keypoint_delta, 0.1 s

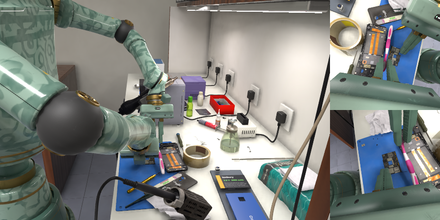R -67 454 709, -2 80 60, 100 -1 5, 0. L -16 416 775, 6 89 -45, -98 -3 -18, 11. Base. Camera 1234, 1 37 93, 100 -2 0

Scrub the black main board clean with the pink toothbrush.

R500502501495500499505499499 L476477508530508519505508526 B500500500
